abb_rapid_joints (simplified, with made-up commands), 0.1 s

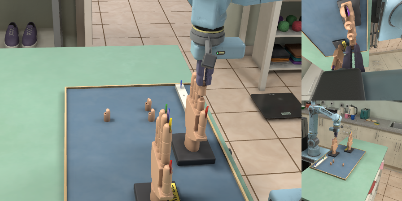R joints -6 0 -17 102 -28 94 50, 413 -68 225, 0 1 -100, -100 -1 0, 6. Torso joints 407. Camera 676 782 688, -15 -85 -51, -99 15 5
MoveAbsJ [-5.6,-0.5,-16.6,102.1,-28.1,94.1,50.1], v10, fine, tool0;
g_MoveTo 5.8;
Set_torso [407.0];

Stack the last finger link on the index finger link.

MoveAbsJ [-5.5,-0.5,-16.5,103.2,-27.5,92.5,50.7], v50, fine, tool0;
g_MoveTo 0.0;
